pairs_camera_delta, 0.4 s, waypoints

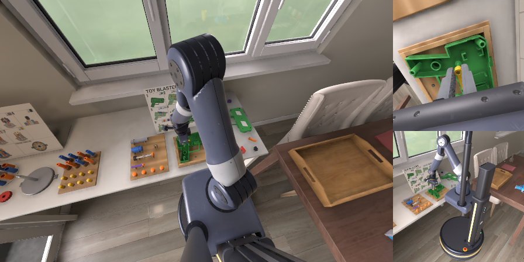R -77 61 779, 0 52 86, -24 -83 50, 14. Base. Head -13 58. Camera 1519, 0 -53 -85

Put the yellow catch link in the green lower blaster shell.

position x=+2 y=+5 z=+9 rotation rx=+0.0 ry=-0.2 rz=-0.4 grip=-6 | base forward=+0 left=+0 turn_left=+0.0
